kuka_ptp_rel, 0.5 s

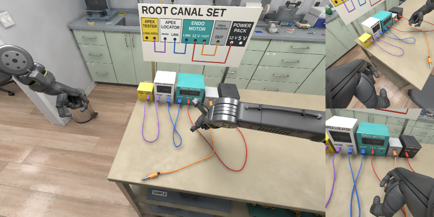R joints 86 42 -100 117 54 -66 121, 495 -61 80, -7 50 -86, 87 -40 -30, 14, tips 14 21 90, 15 59 92, 6 37 62, -9 34 55, -18 33 50. L joints 113 84 -106 111 109 -77 13, 405 331 191, -45 -19 -87, -86 35 37, 18, tips 14 -18 91, 14 -61 91, 5 -36 62, -8 -33 55, -18 -33 50. Torso joints 754. Base. Head 8 46. Camera 133 12 545, 69 10 -72, 14 -99 0

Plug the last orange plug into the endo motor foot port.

R: PTP_REL {A1 -1.63, A2 -1.43, A3 -4.21, A4 11.51, A5 -11.68, A6 7.82, A7 -13.45}
R: GRIP(14.1)
L: GRIP(17.8)
